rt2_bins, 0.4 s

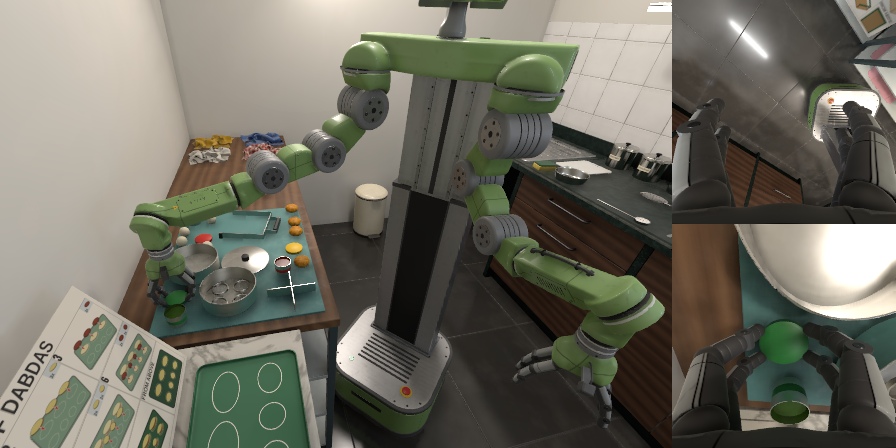R 611 -461 24, 0 0 -100, -82 57 0, 42, tips 18 -29 147, 18 29 147, -18 30 147, -18 -30 147. L 343 453 83, 0 0 -100, 0 -100 0, 126, tips 18 74 147, 18 -74 147, -18 -74 147, -18 74 147. Base. Camera 912 276 708, -70 -46 -54, -57 82 3

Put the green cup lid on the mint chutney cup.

0 130 134 152 128 128 152 198 129 120 130 128 138 131 128 137 131 128 119 131 128 128 128 128 128 128 0 128 128 128 128 128 128 128 128 128 128 128 128 128 128 128
